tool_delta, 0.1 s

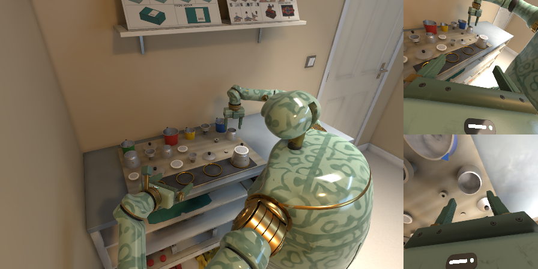R 182 673 1149, 0 100 -1, 99 0 13, 71. L -91 547 570, 41 32 85, 90 -2 -43, 110. Base. Camera 1637, 0 53 85, 100 0 0

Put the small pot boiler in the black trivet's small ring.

R524501510500501500500 L500500500500500500500
